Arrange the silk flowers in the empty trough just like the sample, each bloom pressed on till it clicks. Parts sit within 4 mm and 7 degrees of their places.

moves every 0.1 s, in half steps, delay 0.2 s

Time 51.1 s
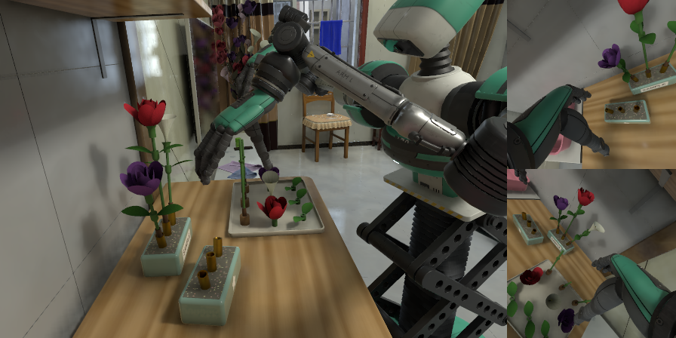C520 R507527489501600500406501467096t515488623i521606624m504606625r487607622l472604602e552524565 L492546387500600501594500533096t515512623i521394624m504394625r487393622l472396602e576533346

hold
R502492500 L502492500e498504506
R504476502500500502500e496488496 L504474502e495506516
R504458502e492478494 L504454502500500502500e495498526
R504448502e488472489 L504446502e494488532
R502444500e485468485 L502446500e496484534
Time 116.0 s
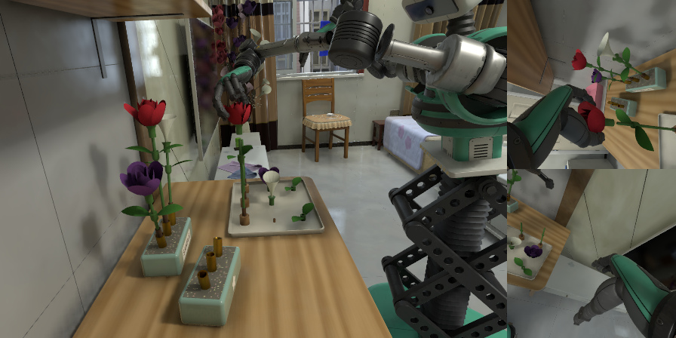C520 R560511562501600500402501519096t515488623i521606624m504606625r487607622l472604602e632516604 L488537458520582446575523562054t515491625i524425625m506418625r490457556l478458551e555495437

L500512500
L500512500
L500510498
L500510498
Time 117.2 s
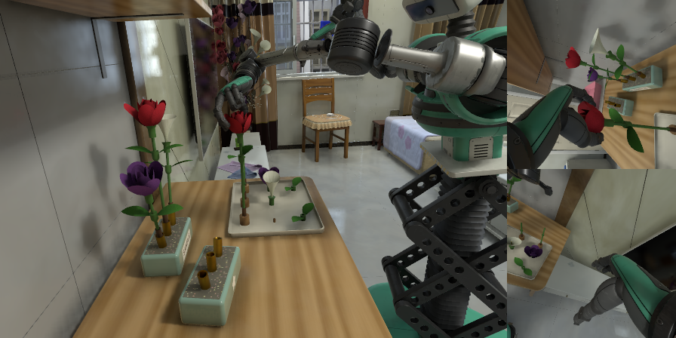C520 R561511562501600500402501519096t515488623i521606624m504606625r487607622l472604602e632516604 L489543459520582446575523562054t514491625i523426625m506418625r490457556l478458551e554498436

hold
hold
hold
L502504500t501488499
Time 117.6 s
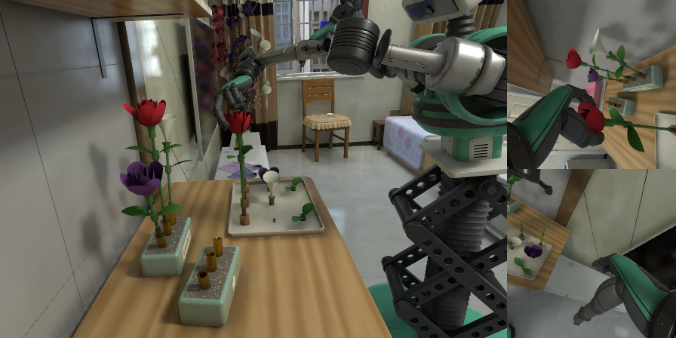C520 R560511562501600500402501519096t515488623i521606624m504606625r487607622l472604602e632516604 L488542458520582446575523562054t514491625i523426625m506418625r490457556l478458551e554498436

L502508500
L500512500
L500514498
L500518500
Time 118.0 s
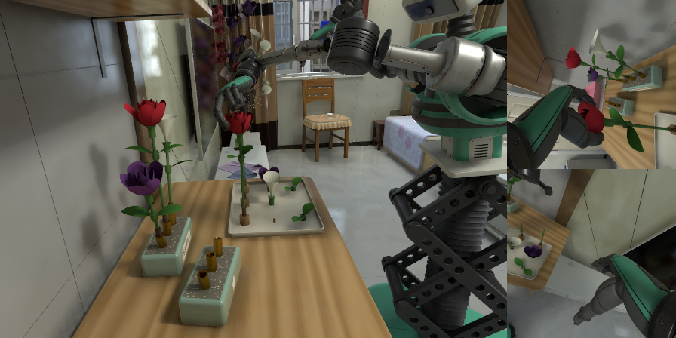C520 R560511562501600500402501519096t515488623i521606624m504606625r487607622l472604602e632516604 L489543458520582446575523562054t514491624i523426625m506418625r490457556l478458551e554498436

L498516498t502489499i500505499m500509498
L498520500t502488499
L498524500i500504500m499508499
L498528500t501488499i500502500
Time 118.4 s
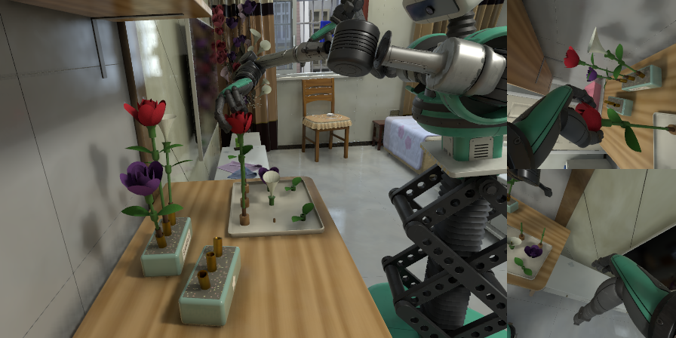C520 R561511562500600500402501519096t515488623i521606624m504606625r487607622l472604602e632516604 L489544458520582446575523562045t515487624i523430624m507424624r490456556l478458551e554499436

L496502499
hold
hold
hold
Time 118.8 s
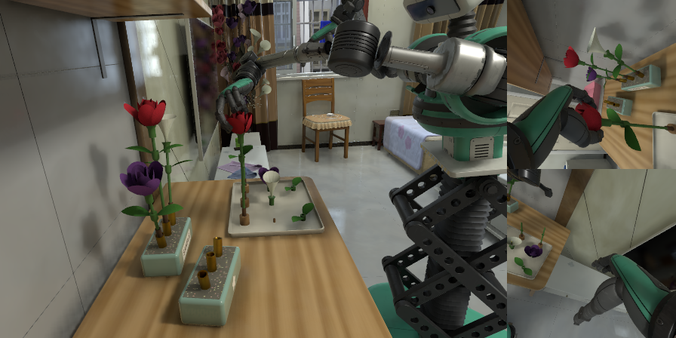C520 R561511562501600500402501519096t515488623i521606624m504606625r487607622l472604602e632516604 L488545459520582446575523562044t515487624i523432624m506424625r490456556l478458551e554499437

hold
hold
hold
hold
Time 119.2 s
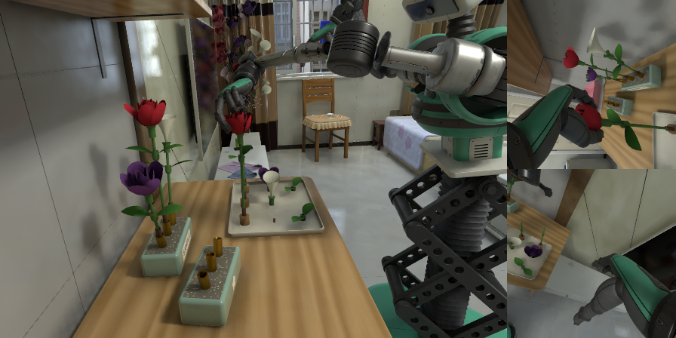C520 R561511562501600500402501519096t515488623i521606624m504606625r487607622l472604602e632516604 L489544459520582446575522562044t515487624i523432624m506424625r490456556l478458551e554499437

hold
hold
hold
hold
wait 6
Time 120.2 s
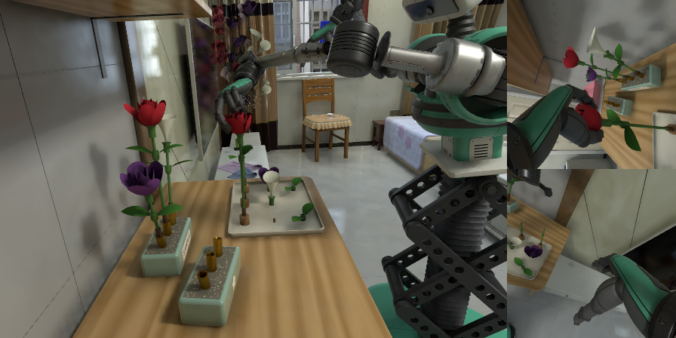C520 R560511562501600500402501519096t515488623i521606624m504606625r487607622l472604602e632516604 L488544459520582446575522562044t515487624i523432624m506424625r490456556l478458551e554499437

Lt499489499
hold
hold
hold
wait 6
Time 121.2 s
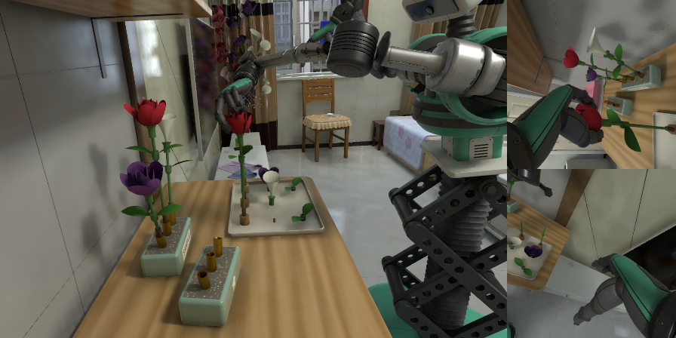C520 R560511562501600500402501519096t515488623i521606624m504606625r487607622l472604602e632516604 L488545459520582446575522562044t515487624i523432624m506424625r490456556l478458551e554499437

hold
hold
hold
L500504498
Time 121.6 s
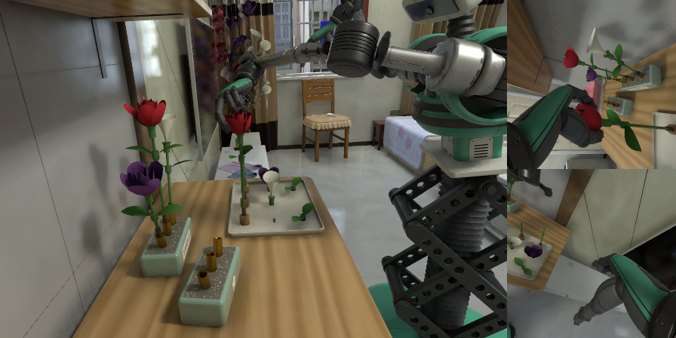C520 R560511562501600500402501519096t515488623i521606624m504606625r487607622l472604602e632516604 L488545459520582446575522562044t515487624i523432624m506424625r490456556l478458551e554499437

hold
hold
hold
hold
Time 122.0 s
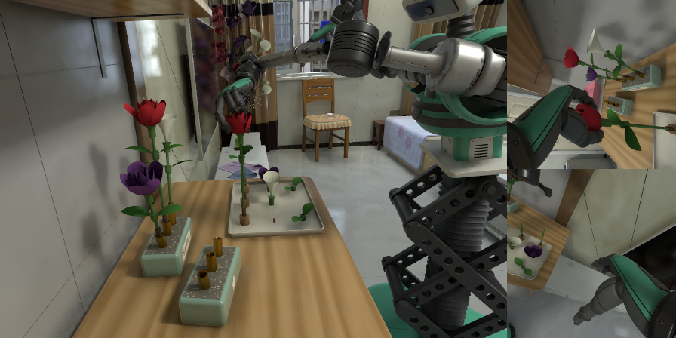C520 R561511562501600500402501519096t515488623i521606624m504606625r487607622l472604602e632516604 L489545458520582446575522562044t515487624i523432624m506424625r490456556l478458551e554499436

hold
hold
hold
hold
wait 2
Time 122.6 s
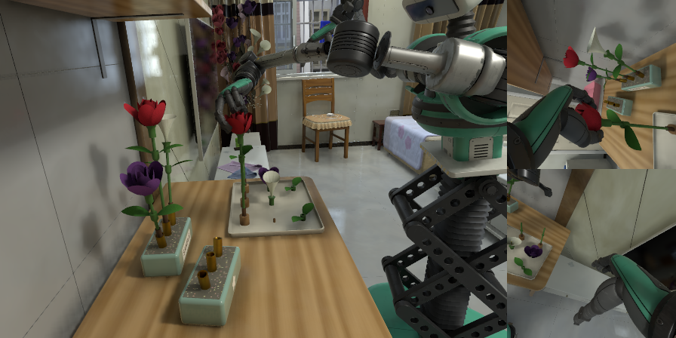C520 R561511562501600500402501519096t515488623i521606624m504606625r487607622l472604602e632516604 L489545458520582446575522562044t515487624i523432624m506424625r490456556l478458551e554499436

hold
hold
hold
hold
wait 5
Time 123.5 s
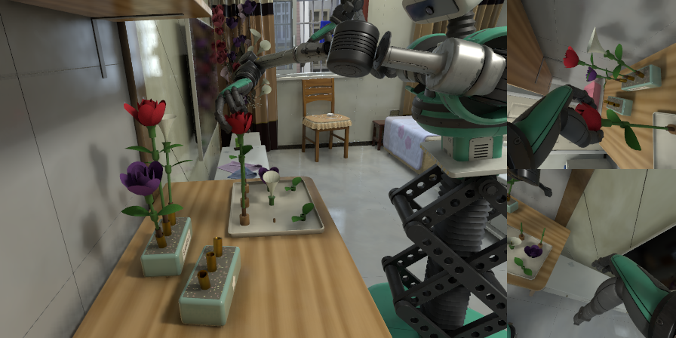C520 R561511562501600500402501519096t515488623i521606624m504606625r487607622l472604602e632516604 L489545458520582446575522562044t515487624i523432624m506424625r490456556l478458551e554499436

hold
hold
hold
hold
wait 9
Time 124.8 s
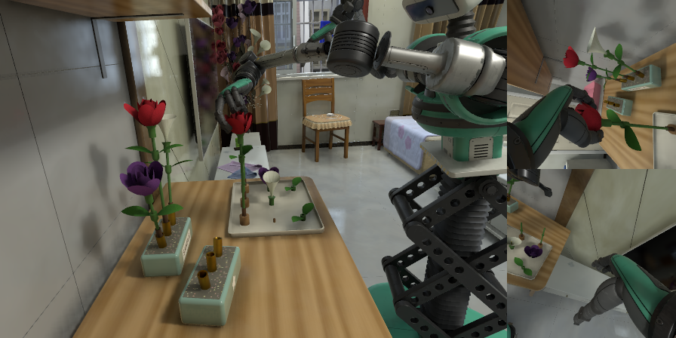C520 R561511562501600500402501519096t515488623i521606624m504606625r487607622l472604602e632516604 L489545458520582446575523562044t515487624i523432624m506424625r490456556l478458551e554499436

hold
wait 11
Lt498488499m500507498
hold
hold
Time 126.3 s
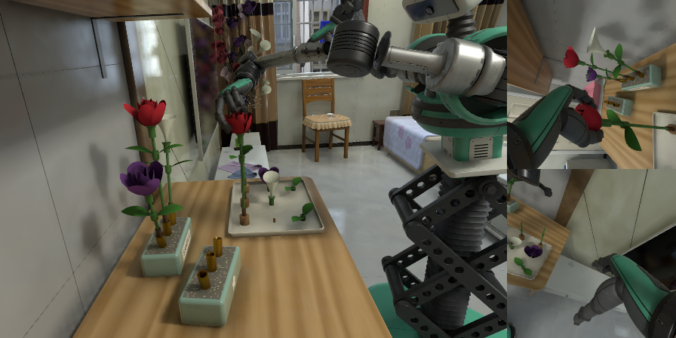C520 R561511562501600500402501519096t515488623i521606624m504606625r487607622l472604602e632516604 L489545458520582446575523562044t515487624i523432624m506424625r490456556l478458551e554499436

hold
hold
hold
hold
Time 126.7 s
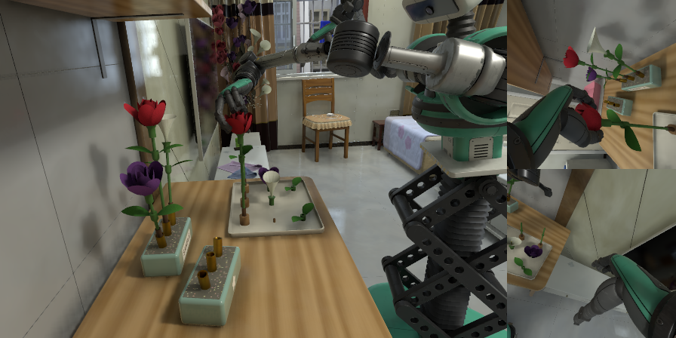C520 R560511562501600500402501519096t515488623i521606624m504606625r487607622l472604602e632516604 L489545458520582446575523562044t514487624i523432624m507424625r490456556l478458551e554499436

hold
hold
hold
hold
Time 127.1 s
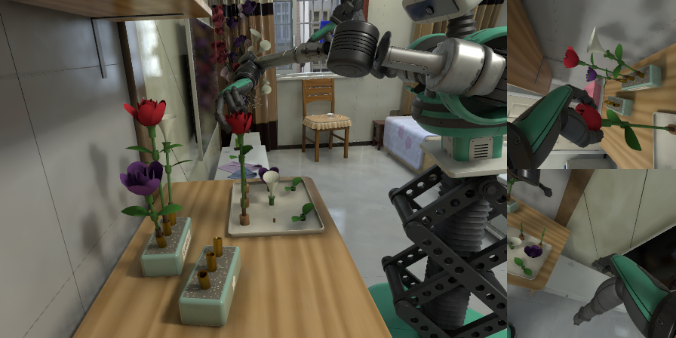C520 R561511562501600500402501519096t515488623i521606624m504606625r487607622l472604602e632516604 L489545458520582446575523562043t514487624i523432624m507424625r490456556l478458551e554499436

hold
hold
hold
hold
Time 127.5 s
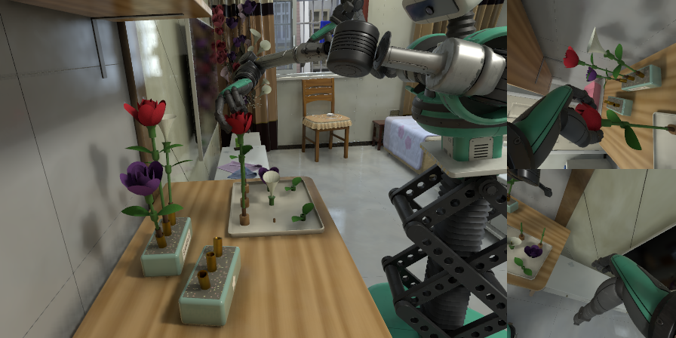C520 R561511562501600500402501519096t515488623i521606624m504606625r487607622l472604602e632516604 L489545458520582446575523562043t514487624i523432624m507424625r490456556l478458551e554499436

Lt500488499
hold
hold
hold
hold
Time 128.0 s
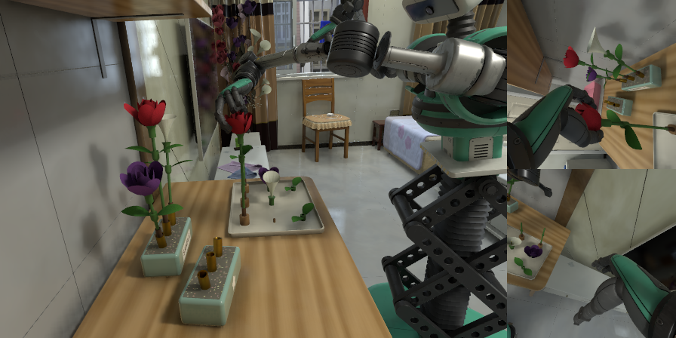C520 R561511562501600500402501519096t515488623i521606624m504606625r487607622l472604602e632516604 L489545458520582446575523562043t515487624i523432624m507424625r490456556l478458551e554499436

hold
hold
hold
hold
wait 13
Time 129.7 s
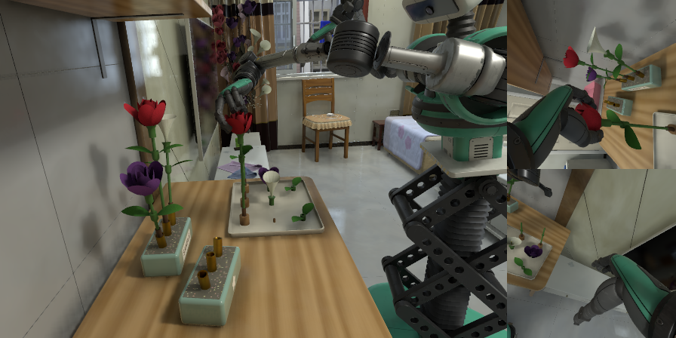C520 R561511562501600500402501519096t515488623i521606624m504606625r487607622l472604602e632516604 L489545458520582446575523562043t515486624i523432624m507424625r490456556l478458551e554499436

hold
hold
Lt501489499m499508498
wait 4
Li499502500m500504499
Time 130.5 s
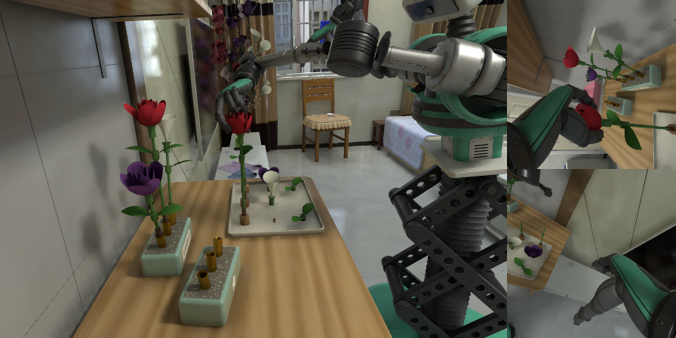C520 R561511562501600500402501519096t515488623i521606624m504606625r487607622l472604602e632516604 L489545458520582446575523562043t515487624i523432624m507424625r490456556l478458551e554499436

hold
Li499502500
Li499502500m499505499
hold
Lm500503499
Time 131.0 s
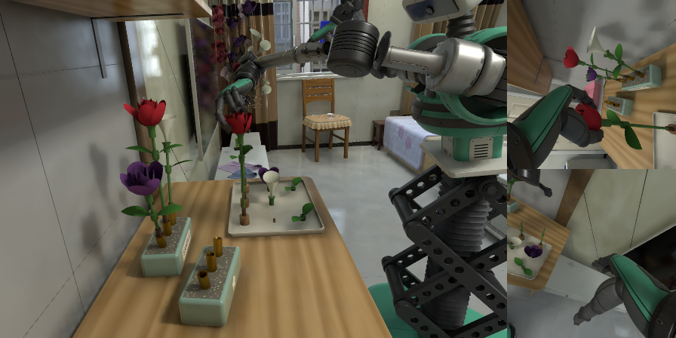C520 R561511562501600500402501519096t515488623i521606624m504606625r487607622l472604602e632516604 L489545458520582446575523562043t515486624i522433624m507424626r490456556l478458551e554499436

Li499502500
hold
hold
hold
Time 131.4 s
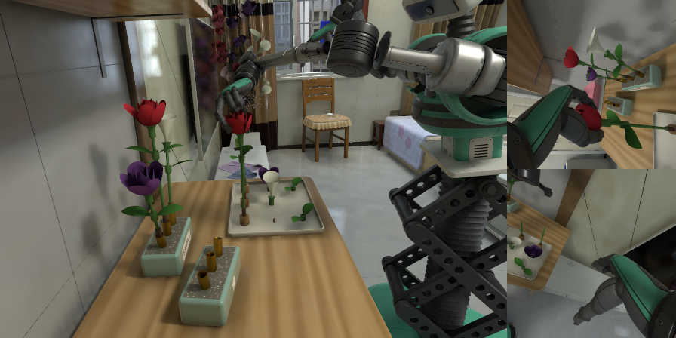C520 R561511562501600500402501519096t515488623i521606624m504606625r487607622l472604602e632516604 L489545458520582446575523562043t515486624i522433625m507423626r490456556l478458551e554499436

hold
hold
hold
hold
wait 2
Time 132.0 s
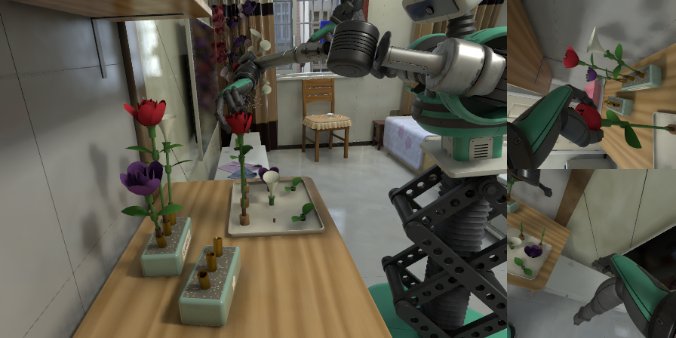C520 R560511562501600500402501519096t515488623i521606624m504606625r487607622l472604602e632516604 L489545458520582446575523562043t515486624i522433625m507423626r490456556l478458551e554499436

hold
hold
hold
hold
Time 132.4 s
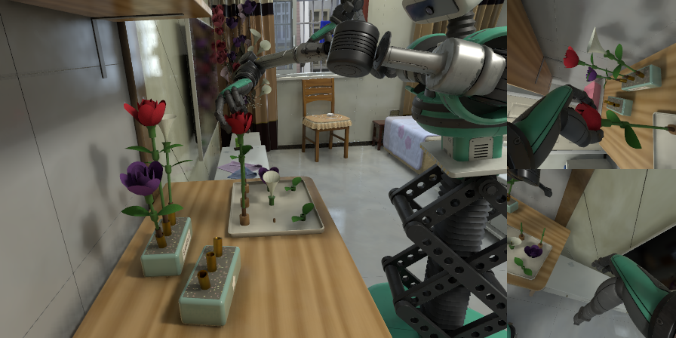C520 R560511562501600500402501519096t515488623i521606624m504606625r487607622l472604602e632516604 L489545458520582446575523562043t515486624i522433625m507423626r490456556l478458551e554499436

hold
hold
hold
hold
hold
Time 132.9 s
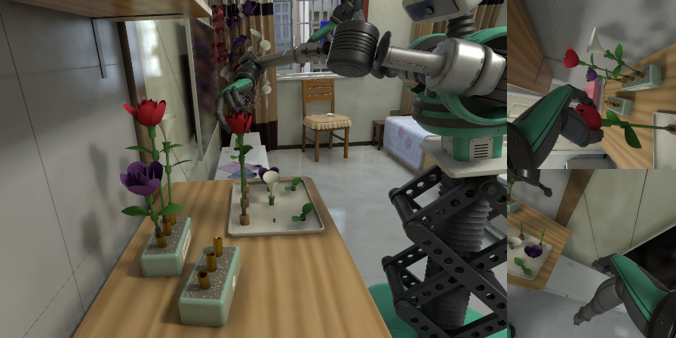C520 R560511562501600500402501519096t515488623i521606624m504606625r487607622l472604602e632516604 L489545458520582446575523562043t515486624i522433625m507423626r490456556l478458551e554499436

hold
hold
hold
hold
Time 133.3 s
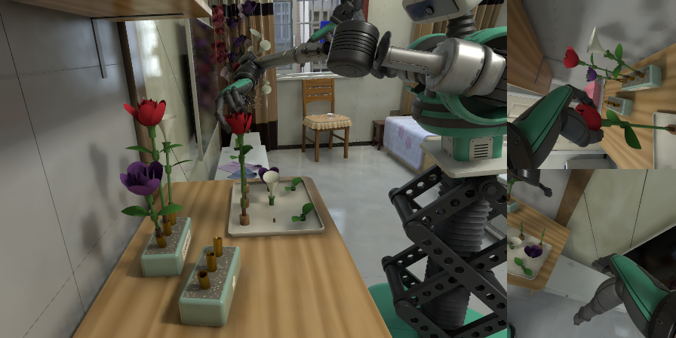C520 R560511562501600500402501519096t515488623i521606624m504606625r487607622l472604602e632516604 L489545458520582446575523562043t515486624i522433625m507423626r490456556l478458551e554499436

hold
hold
hold
hold
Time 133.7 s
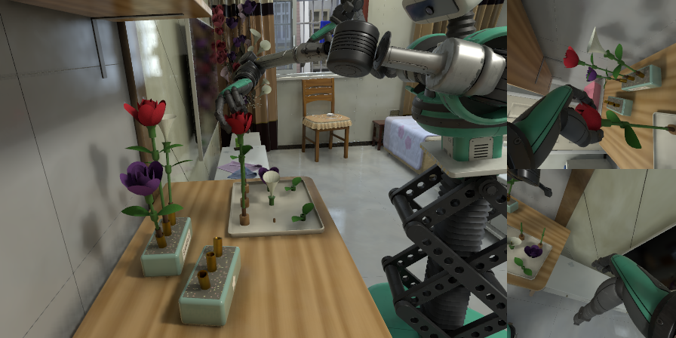C520 R560511562501600500402501519096t515488623i521606624m504606625r487607622l472604602e632516604 L489545458520582446575523562043t515486624i522433625m507423626r490456556l478458551e554499436

hold
hold
hold
hold
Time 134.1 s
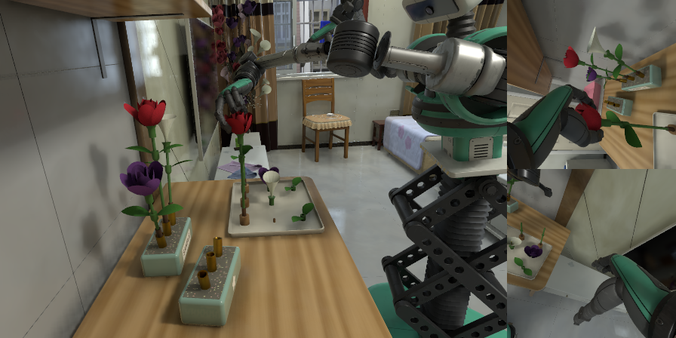C520 R560511562501600500402501519096t515488623i521606624m504606625r487607622l472604602e632516604 L489545458520582446575523562043t515486624i522433625m507423626r490456556l478458551e554499436

hold
hold
hold
hold
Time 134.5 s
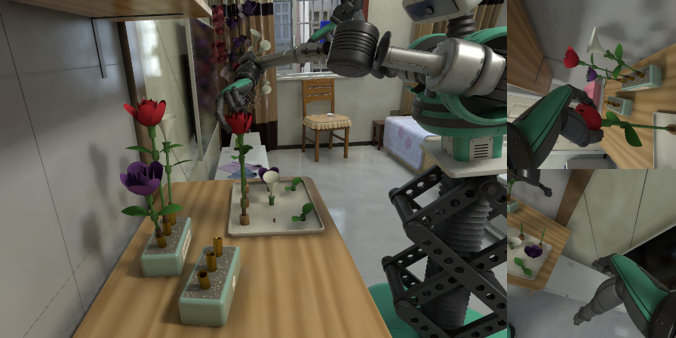C520 R560511562501600500402501519096t515488623i521606624m504606625r487607622l472604602e632516604 L489545458520582446575523562043t515486624i522433625m507423626r490456556l478458551e554499436

hold
hold
hold
hold
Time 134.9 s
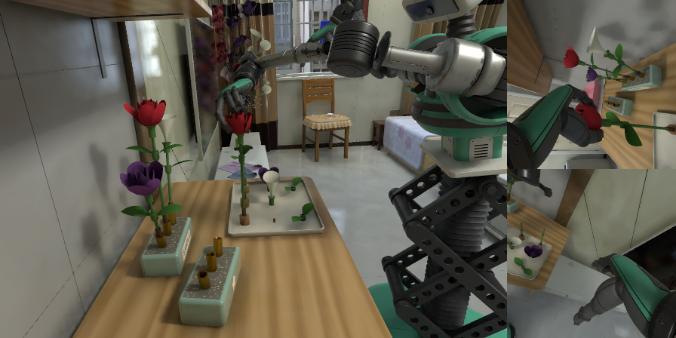C520 R560511562501600500402501519096t515488623i521606624m504606625r487607622l472604602e632516604 L489545458520582446575523562043t515486624i522433625m507423626r490456556l478458551e554499436

hold
hold
hold
hold
hold
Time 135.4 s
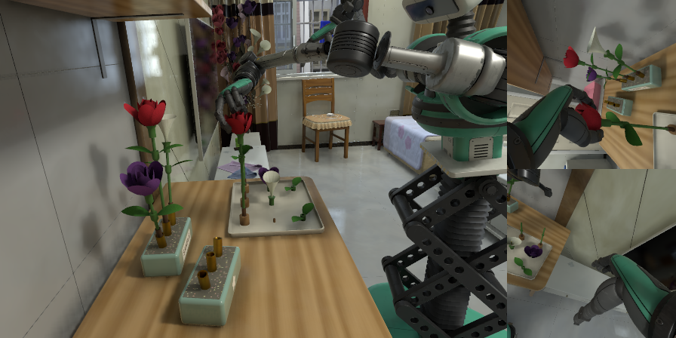C520 R560511562501600500402501519096t515488623i521606624m504606625r487607622l472604602e632516604 L489545458520582446575523562043t515486624i522433625m507423626r490456556l478458551e554499436

hold
hold
hold
hold
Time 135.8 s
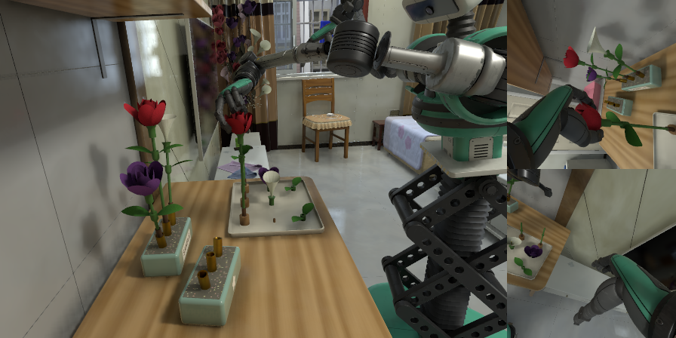C520 R560511562501600500402501519096t515488623i521606624m504606625r487607622l472604602e632516604 L489545458520582446575523562043t515486624i522433625m507423626r490456556l478458551e554499436

hold
hold
hold
hold
hold
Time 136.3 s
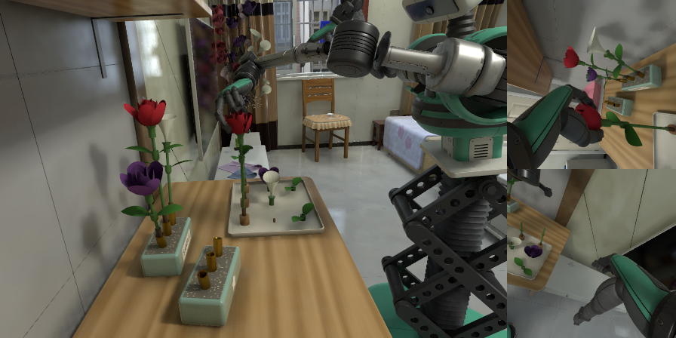C520 R560511562501600500402501519096t515488623i521606624m504606625r487607622l472604602e632516604 L488545458520582446575523562043t515486624i522433625m507423626r490456556l478458551e554499436

hold
hold
hold
hold
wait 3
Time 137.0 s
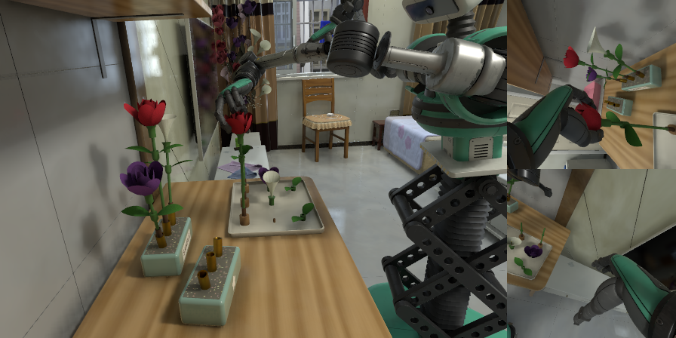C520 R560511562501600500402501519096t515488623i521606624m504606625r487607622l472604602e632516604 L488545458520582446575523562043t515486624i522433625m507423626r490456556l478458551e554499436

hold
hold
hold
hold
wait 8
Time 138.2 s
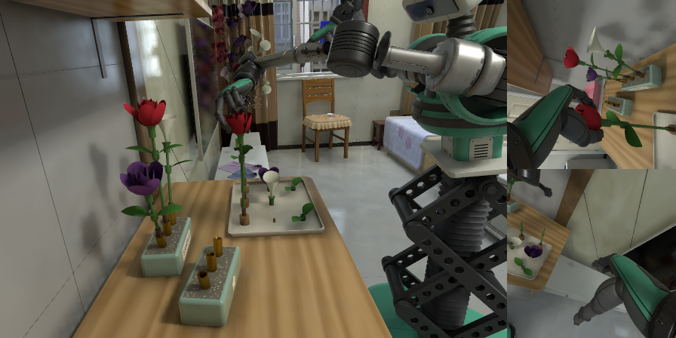C520 R560511562501600500402501519096t515488623i521606624m504606625r487607622l472604602e632516604 L488545458520582446575523562043t515486624i522433625m507423626r490456556l478458551e554499436

hold
hold
hold
hold
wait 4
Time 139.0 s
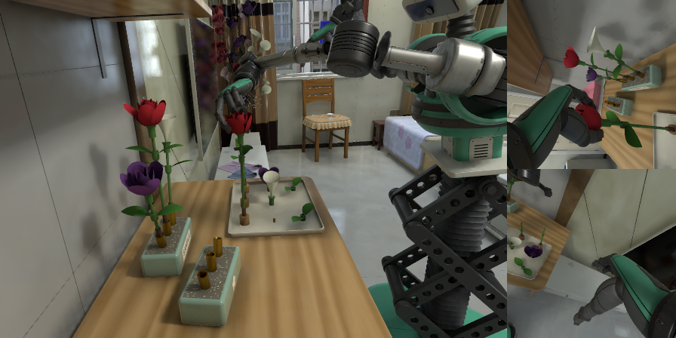C520 R560511562501600500402501519096t515488623i521606624m504606625r487607622l472604602e632516604 L488545458520582446575523562043t515486624i522433625m507423626r490456556l478458551e554499436

hold
L500482500
L500460498
L499446492
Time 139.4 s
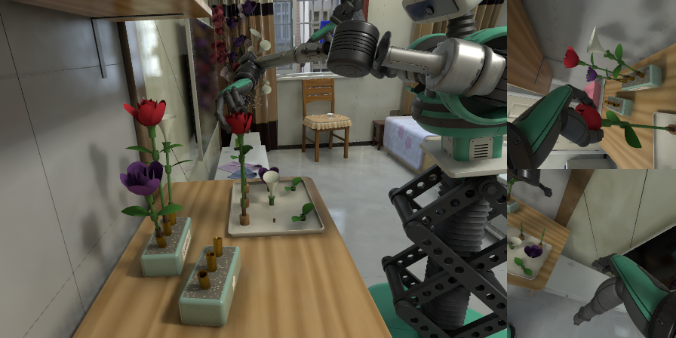C520 R560511562501600500402501519096t515488623i521606624m504606625r487607622l472604602e632516604 L488545458520582446575523562043t515486624i522433625m507423626r490456556l478458551e554499436

L497448479500502500500
L493450456500510500500
L488456435500520500500
L489464431500530500500m500503499e511458405
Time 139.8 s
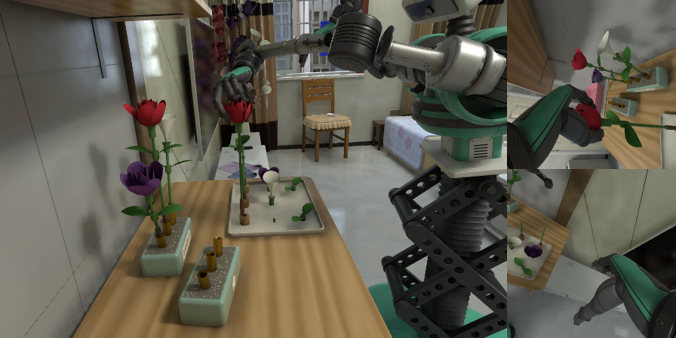C520 R560511562501600500402501519096t515488623i521606624m504606625r487607622l472604602e632516604 L488536457520582446575523562043t516486624i522433625m507423626r490456556l478458551e555495434

L489474440500536500500t499490499e517464405
L492478446500538500500e523472406
L494480448500538500500
L494480448500538500500
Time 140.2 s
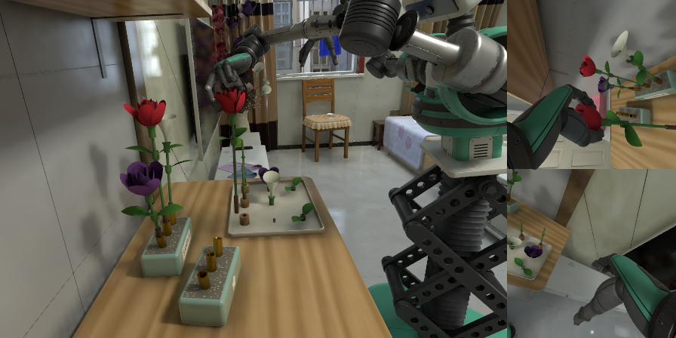C520 R560511562501600500402501519096t515488623i521606624m504606625r487607622l472604602e632516604 L485527442507582443588523543043t516486624i522433625m507423626r490456556l478458551e558486411

L492480446500538500500
L492480446500538500500
L494480446500538500500
L494482446500538500500
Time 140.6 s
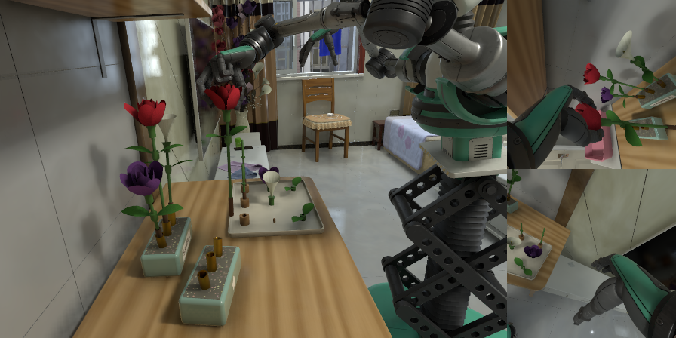C520 R560511562501600500402501519096t515488623i521606624m504606625r487607622l472604602e632516604 L483523431491582443596523517043t516486624i522433625m507423626r490457556l478458551e565485393

L494482446500538500500e546514424
L492484446500538498500
L493484444500538500500
L493486444500538500500
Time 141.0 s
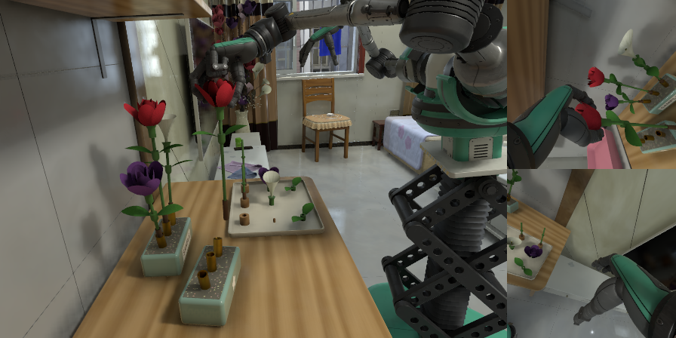C520 R560511562501600500402501519096t515488623i521606624m504606625r487607622l472604602e632516604 L481519421475582448597523490043t516486624i522433625m507423626r490457556l478458551e574488377

L493484444500538500500
L491484440500538500500
L492486436500538500500
L489490429500532500500
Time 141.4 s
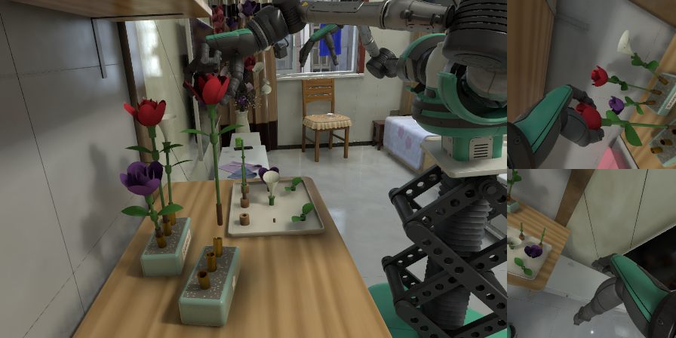C520 R560511562501600500402501519096t515488623i521606624m504606625r487607622l472604602e632516604 L478516409462581456590522463043t516486624i522433625m507423626r490457556l478458551e584496365

L487494427500524500500
L489506444500512500500
L493514467500504500500
L498514486
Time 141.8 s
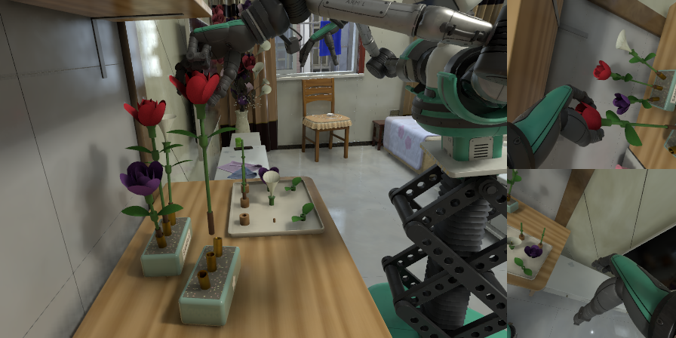C520 R560511562501600500402501519096t515488623i521606624m504606625r487607622l472604602e632516604 L476514397454582464582522447043t516486624i522433625m507423626r490457556l478458551e589500361

hold
hold
hold
hold
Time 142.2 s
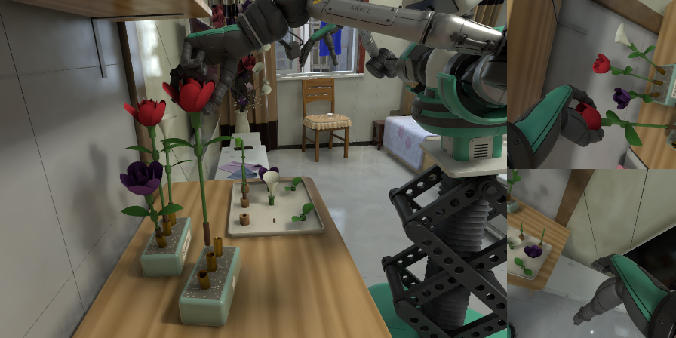C520 R560511562501600500402501519096t515488623i521606624m504606625r487607622l472604602e632516604 L475517392454582465581522445043t516486624i522433625m507423626r490457556l478458551e590502359

L500502500
L502506500
L504508499
L505510497
L505510497
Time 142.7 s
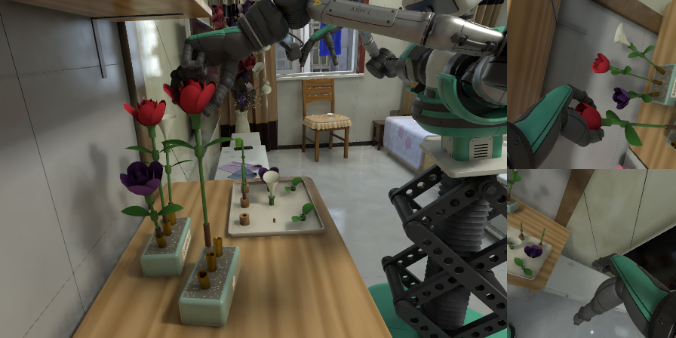C520 R560511562501600500402501519096t515488623i521606624m504606625r487607622l472604602e632516604 L475517392454582465581522445043t516486624i522433625m507423626r490457556l478458551e590502359

L503510496
L502510498
L500510500
L500510500
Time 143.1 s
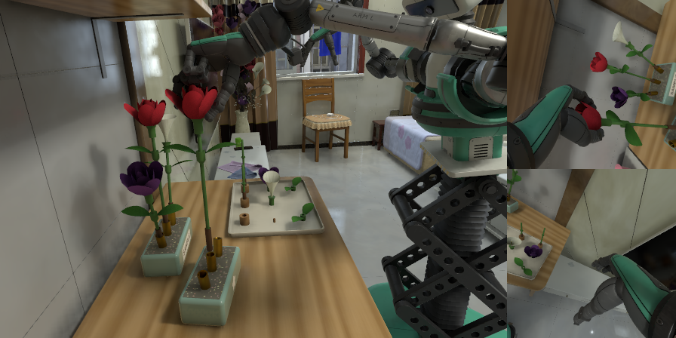C520 R560511562501600500402501519096t515488623i521606624m504606625r487607622l472604602e632516604 L476520391454582465581522445043t516486624i522433625m507423626r490457556l478458551e591504358

L500510500
L502510500
L502510500
L500510500500502500500
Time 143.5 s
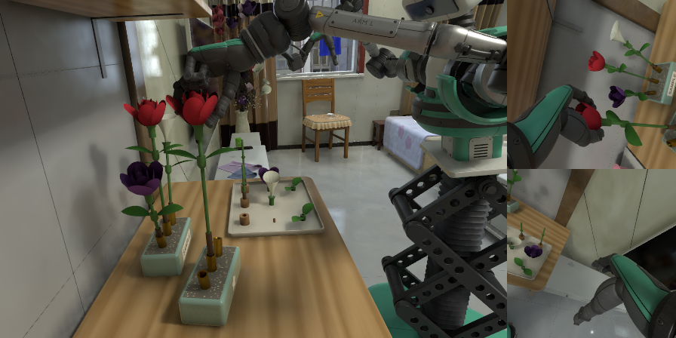C520 R560511562501600500402501519096t515488623i521606624m504606625r487607622l472604602e632516604 L476522391454582465581522445043t516486624i522433625m507423626r490457556l478458551e591504358

L500510500
L500510502500504500500e502496500
L499510504498506500500
L499508504498506500500
